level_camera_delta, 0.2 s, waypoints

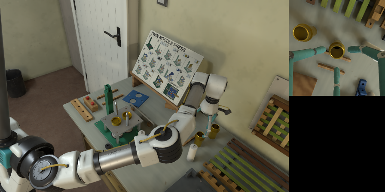R 324 810 712, 0 100 1, -86 0 -50, 60, tips 0 -37 200, 31 18 199, -32 18 200. Base. Camera 929, 3 64 77, 100 -4 0

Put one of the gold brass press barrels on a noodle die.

R501519501500500500485t500508499i491495499m510494498 B500500500
